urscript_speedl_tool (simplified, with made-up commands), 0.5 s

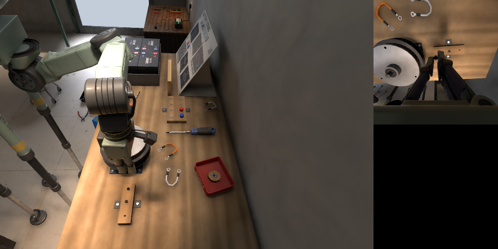R -130 496 299, 0 100 0, -1 0 -100, 8. Camera 636, 5 73 68, 100 -7 0

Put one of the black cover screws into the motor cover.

speedl(in_tool([0.038, -0.149, -0.020, -0.01, 0.00, -2.06]), a=5)
rq_move(243)
